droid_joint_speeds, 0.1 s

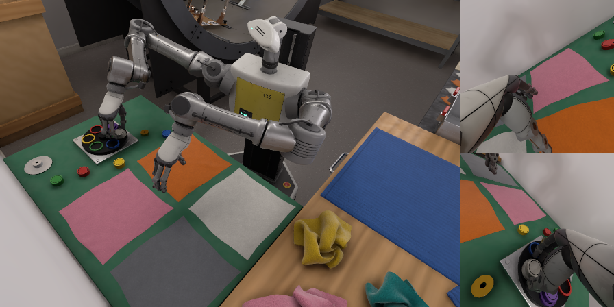R joints 56 104 -46 132 82 -58 44, 541 -392 869, 0 0 -100, 98 17 0, 44, tips 14 21 134, 26 81 136, 7 81 135, -11 43 70. L joints 104 33 -70 85 -108 88 -106, 624 -72 905, 0 0 -100, -100 0 0, 104, tips 9 10 133, 25 -112 135, 6 -113 135, -11 -113 131. Torso joints 457. Base. Camera 1041 351 1593, -62 -32 -71, -50 86 6

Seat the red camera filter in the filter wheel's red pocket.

[0.04, 0.01, 0.03, 0.00, 0.06, -0.05, -0.02, 0.58, 0.000, 0.000, 0.000, 0.000, 0.000, 0.000, 0.000, 0.000, 0.000, 0.000, 0.001, 0.011, 0.00, 0.00, 0.00, 0.00, 0.00, 0.00, 0.00, 0.00, 0.000, 0.000, 0.000, 0.000, 0.000, 0.000, 0.000, 0.000, 0.000, 0.000, 0.000, 0.000, 0.000, 0.000, 0.000, 0.00]
